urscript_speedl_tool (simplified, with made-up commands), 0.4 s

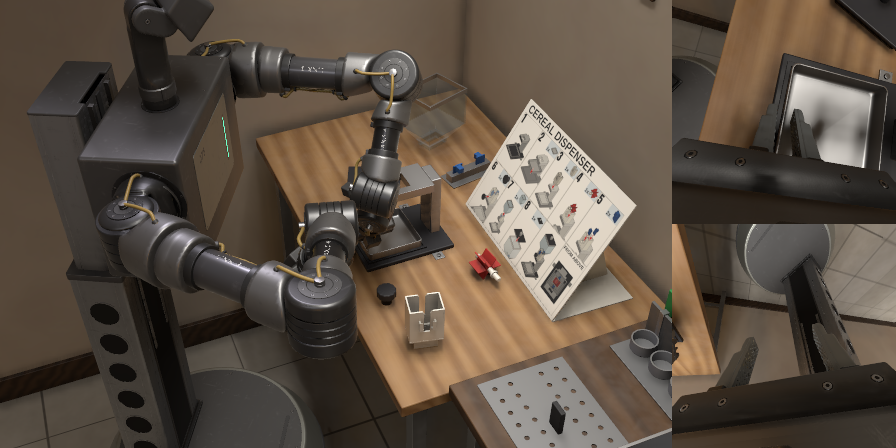R -143 1158 1202, -41 85 34, -64 0 -77, 68. L -10 1310 1526, -17 83 53, 94 -3 35, 18. Base. Camera 1342, -3 64 77, 100 5 0

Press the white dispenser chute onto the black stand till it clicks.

right: speedl(in_tool([0.000, 0.000, 0.000, 0.00, 0.00, 0.00]), a=5)
right: rq_move(97)
left: speedl(in_tool([-0.010, -0.004, -0.098, 0.00, -0.05, 0.02]), a=5)
left: rq_move(213)
set_base([0.000, 0.000, 0.000])
